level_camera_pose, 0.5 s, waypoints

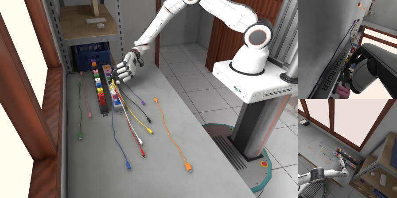R -212 595 965, -88 37 -31, 34 3 -94, 1, tips 24 51 154, 26 82 157, 9 64 89, -14 61 80, -31 60 72. Base. Camera 651, 0 61 80, 100 0 0
R447649491412537469534503406001t500500500i500500500m500500500r500500500l500500500 B500500500

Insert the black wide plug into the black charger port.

R447650491412537469534503406000t503513494i502486492l501500500
